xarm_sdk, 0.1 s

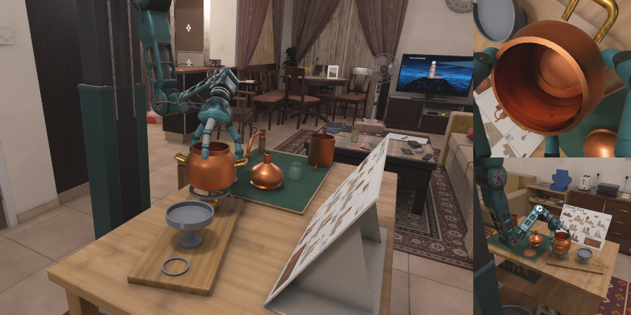R 437 -170 173, 12 -38 -92, -26 88 -40, 124, tips 0 -72 153, 60 35 153, -61 35 153. Base. Camera 859 -862 453, -42 84 -33, 89 46 4
arm.set_servo_cartesian([437.1, -169.7, 172.8, -156.6, 0.4, -163.1])
arm.set_gripper_position(716)
arm.move_thumb(0.0, -71.9, 152.7)
arm.move_index(60.3, 34.8, 152.5)
arm.move_middle(-60.7, 35.1, 152.6)
base.move(0.0, 0.0, 0.0)

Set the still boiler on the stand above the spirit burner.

arm.set_servo_cartesian([435.2, -169.8, 168.6, -157.0, 0.5, -163.6])
arm.set_gripper_position(632)
arm.move_thumb(0.0, -46.9, 154.7)
arm.move_index(20.3, 18.8, 150.5)
arm.move_middle(-21.7, 17.1, 150.5)
base.move(-0.2, 0.0, 0.0)
